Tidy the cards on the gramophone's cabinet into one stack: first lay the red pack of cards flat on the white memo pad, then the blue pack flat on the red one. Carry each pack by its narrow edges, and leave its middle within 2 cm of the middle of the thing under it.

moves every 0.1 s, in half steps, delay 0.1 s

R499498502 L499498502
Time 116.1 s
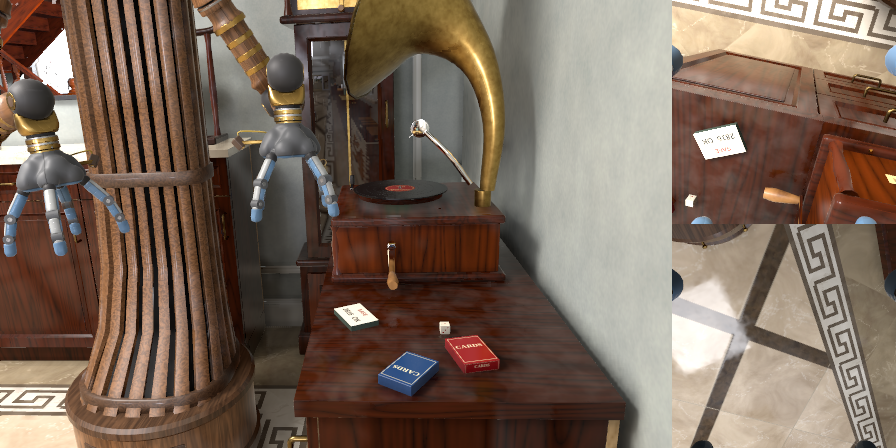C516 R357576507511599495534492406195t500390679i609500679m500609679r391500679e268523574 L475569522501599489422507562195t500610679i610500679m500390679r390500679e459515632

Le485510494
Le460524487
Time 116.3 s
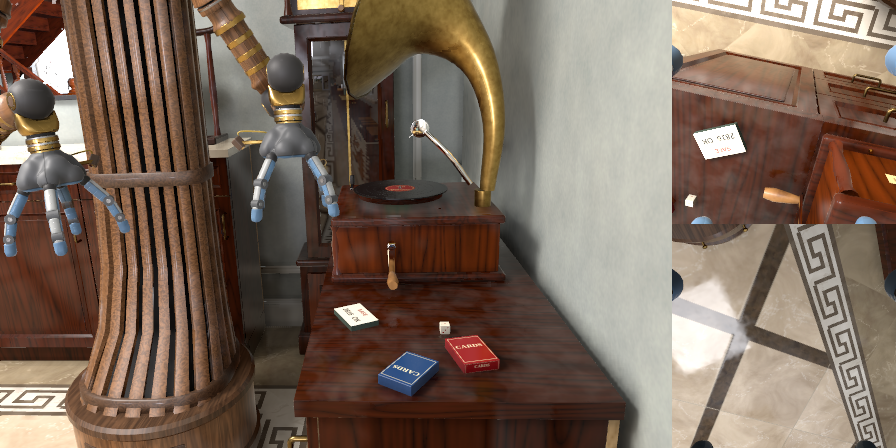C516 R357576507511599495534492406195t500390679i609500679m500609679r391500679e268523574 L475569522501599489422507562195t500610679i610500679m500390679r390500679e458516632

Le447532482
L496498502e445532478
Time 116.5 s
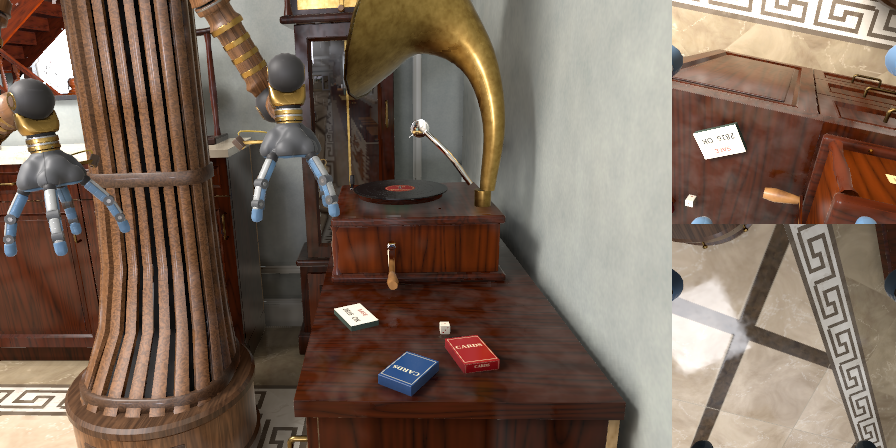C516 R357576507511599495534492406195t500390679i609500679m500609679r391500679e268523574 L475569522501599489422507562195t500610679i610500679m500390679r390500679e452519630

Le444528475
Le445526474
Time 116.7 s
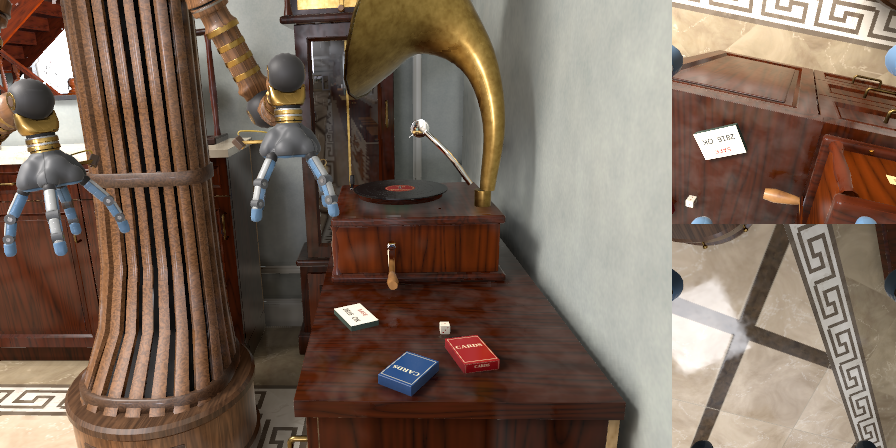C516 R357576507511599495534492406195t500390679i609500679m500609679r391500679e268523574 L475569523501599489422507562195t500610679i610500679m500390679r390500679e449521629

Le446524472
Le448524470
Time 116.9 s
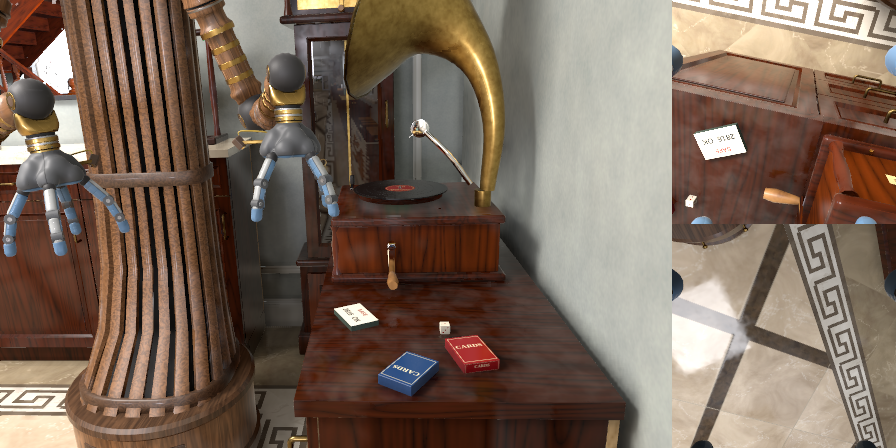C516 R357576507511599495534492406195t500390679i609500679m500609679r391500679e268523574 L475569522500599489422507562195t500610679i610500679m500390679r390500679e443524627

Le449520469
Le450518470
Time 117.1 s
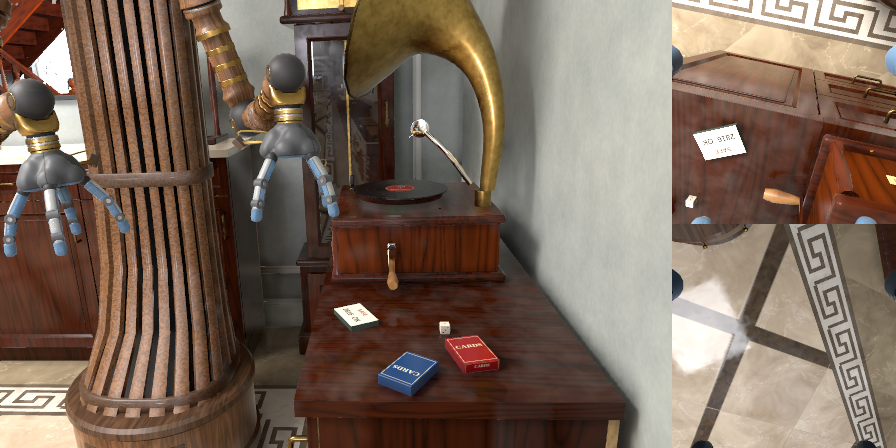C516 R357576507511599495534492406195t500390679i609500679m500609679r391500679e268523574 L475569522500599489422507562195t500610679i610500679m500390679r390500679e434527622

Le453514469
R498500503 Le458512470
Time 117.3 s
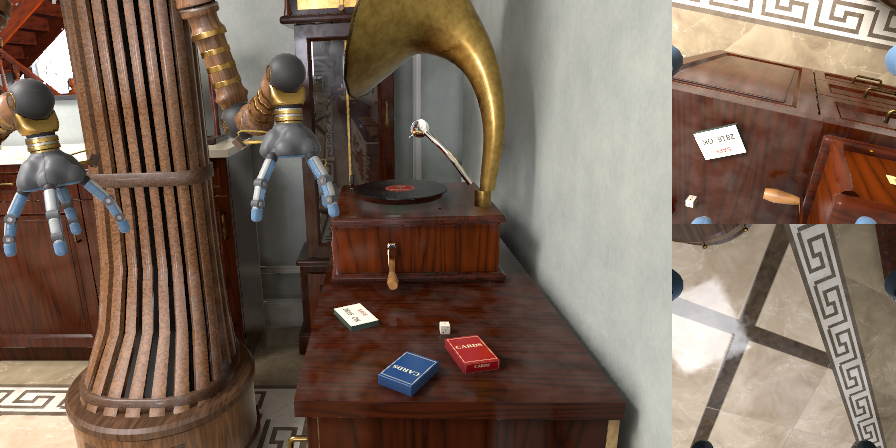C516 R357576507511599495534492406195t500390679i609500679m500609679r391500679e268523574 L475569523501599489422507562195t500610679i610500679m500390679r390500679e429529620

hold
hold
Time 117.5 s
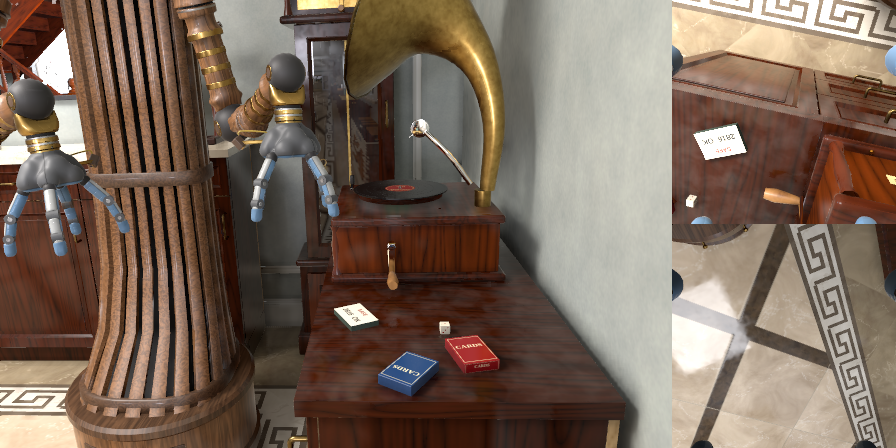C516 R357576507511599495534492406195t500390679i609500679m500609679r391500679e268523574 L475569522501599489422507562195t500610679i610500679m500390679r390500679e427529618

hold
L482490497498498496500t500497500i497500500m500503500r503500500
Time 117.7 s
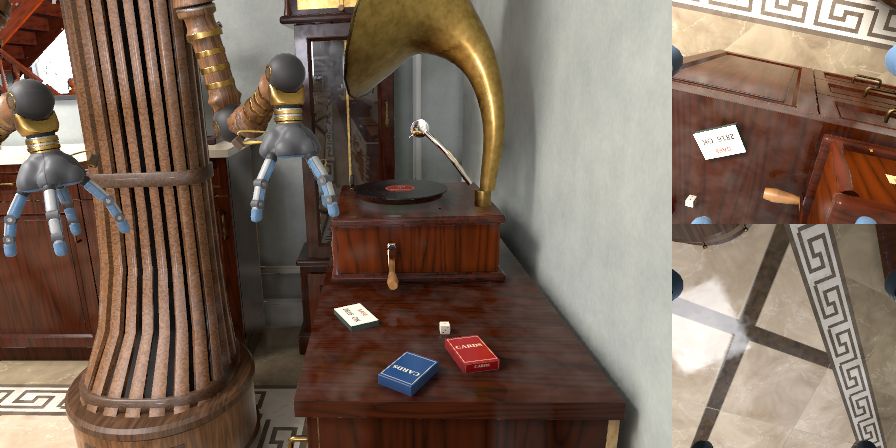C516 R357576507511599495534492406195t500390679i609500679m500609679r391500679e268523574 L475569523501599489422507562195t500610679i610500679m500390679r390500679e427529618

L465480490497496493500t500492500i491500500m500509500r508500500
L447466482495494489500t500488500i488500500m500512500r512500500
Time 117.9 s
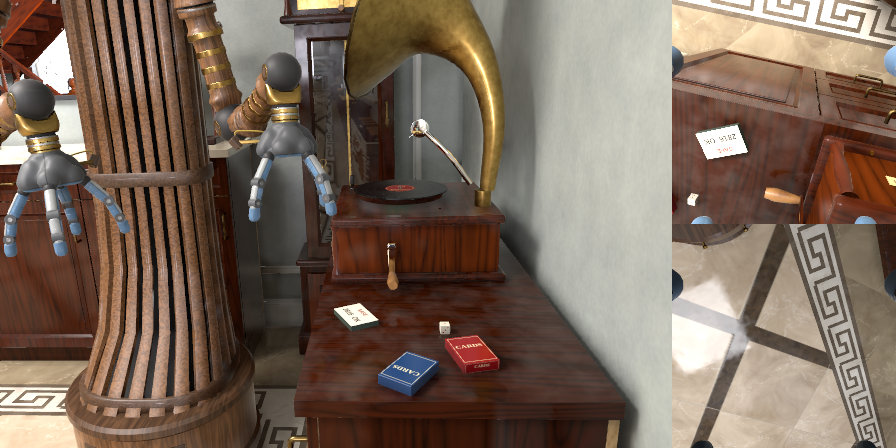C516 R357576507511599495534492406195t500390679i609500679m500609679r391500679e268523574 L471567521504599488421510561193t500606679i606500679m500394679r394500679e427529620

L431458473493492485500t500489500i489500500m500511500r511500500
L423450463490490483500t500492500i489500500m500511500r511500500
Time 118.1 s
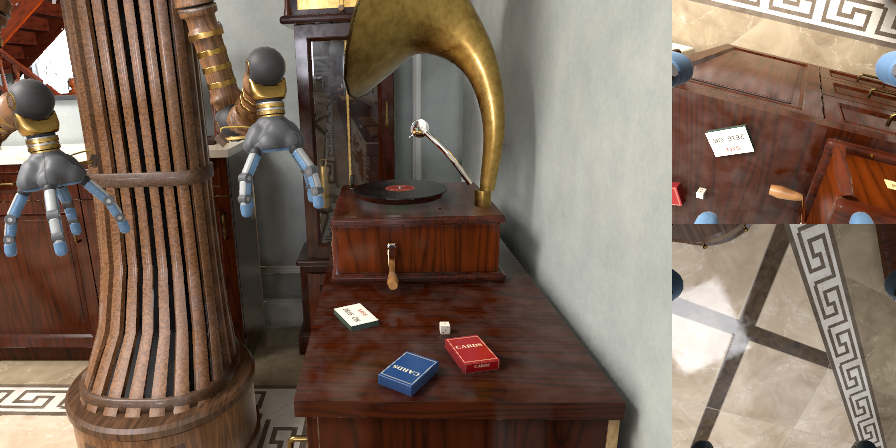C516 R357576507511599495534492406195t500390679i609500679m500609679r391500679e268523574 L466563519508599487420514559180t500600679i599500679m500401679r400500679e427529620

L429444452488490482500t500495500i489500500m500511500r511500500
L447440440485490482500t500495500i489500500m500511500r511500500
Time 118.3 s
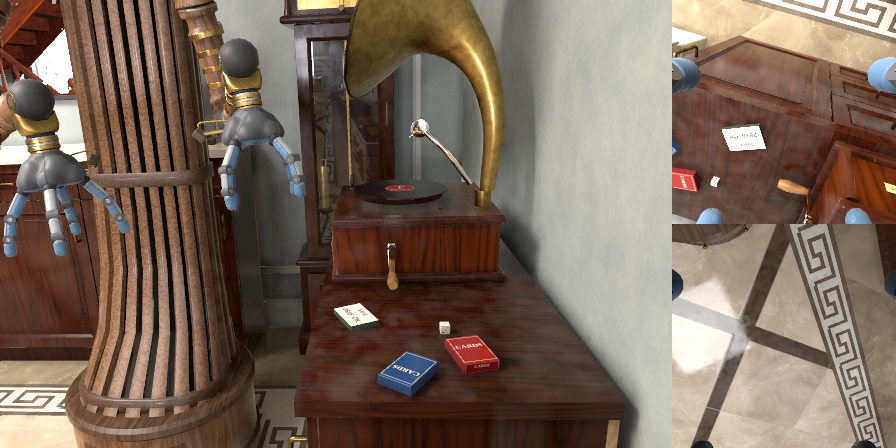C516 R357576507511599495534492406195t500390679i609500679m500609679r391500679e268523574 L458558514515597483419522555169t500595679i593500679m500406679r406500679e427529621

L469440429484490484500t500494500i489500500m500511500r511500500
L504444425485492490500t500493500i489500500m500511500r511500500
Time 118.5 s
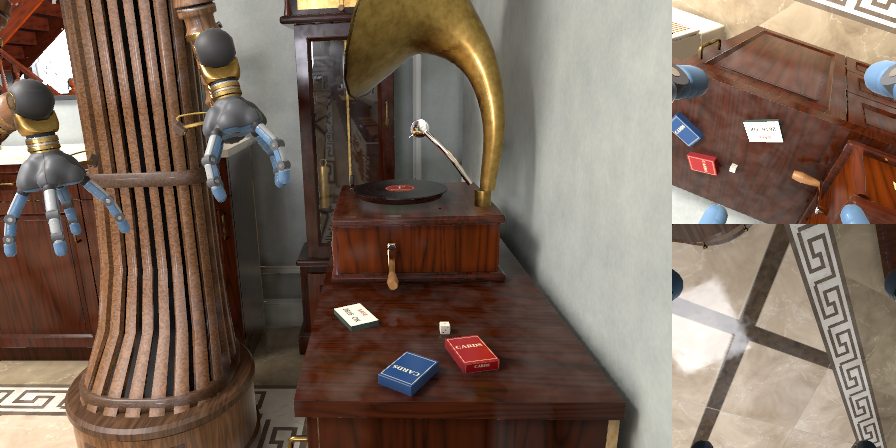C516 R357576507511599495534492406195t500390679i609500679m500609679r391500679e268523574 L454551507522595478419530550159t500592679i587500679m500413679r413500679e425530616

L536452425486494492500t500492500i489500500m500512500r511500500
L559462434488496496500t500491500i489500500m500512500r512500500
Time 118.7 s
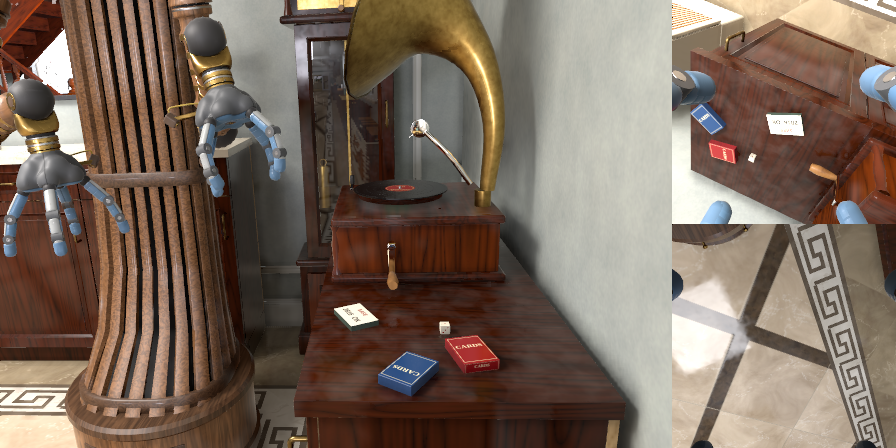C516 R357576507511599495534492406195t500390679i609500679m500609679r391500679e269523574 L457544496526593473419536545145t500586679i579500679m500422679r421500679e414532601

L572468440491498499500t500491500i489500500m500511500r511500500
L580472446493500500500t500491500i495500500m500505500r505500500
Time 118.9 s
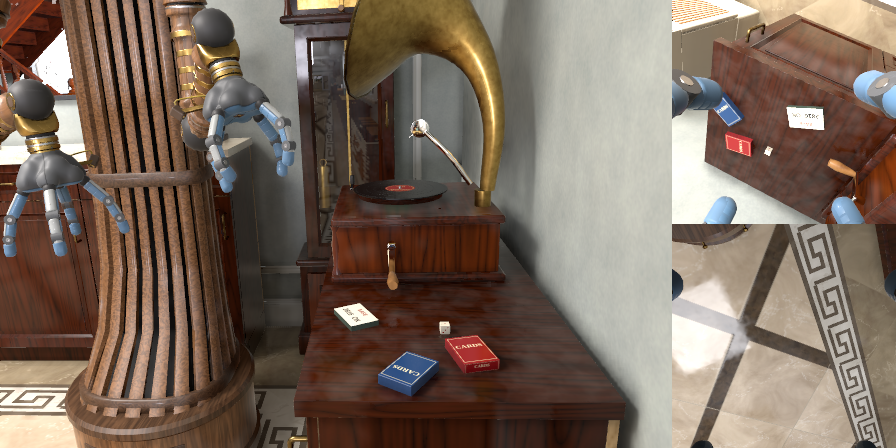C516 R357576507511599495534492406195t500390679i609500679m500609679r391500679e269523574 L465541489526592471418537544132t500580679i572500679m500429679r428500679e406531588

L582476450494502498500t500491500i495500500m500504500r504500500e450472377
L587478454494502498500t500491500i498500500
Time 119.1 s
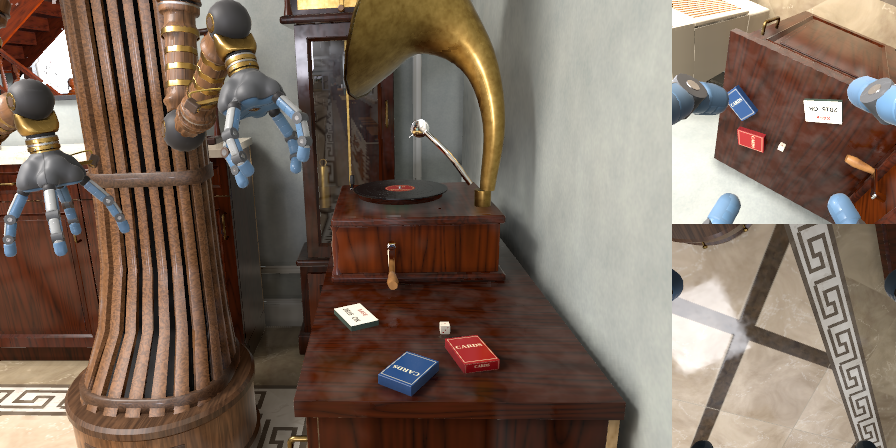C516 R357576507511599495534492406195t500390679i609500679m500609679r391500679e269523574 L474538483525592469418537544125t500575679i570500679m500431679r430500679e400528574

L591478454494502501500t500500499i495500500m500505500r505500500
L596478455496502502500t500492499i483500498m500517498r517500498
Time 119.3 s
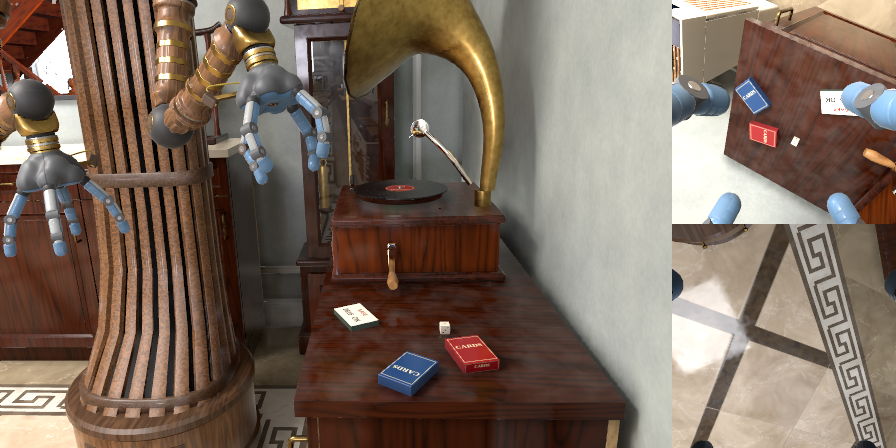C516 R357576507511599495534492406195t500390679i609500679m500609679r391500679e268523574 L483536477524591467418537544119t500571679i568500679m500432679r432500679e399523561

L594478457498504503500t500497500i500500499m500500499r501500500
L593478458498504503500i503500500m500496500r497500500
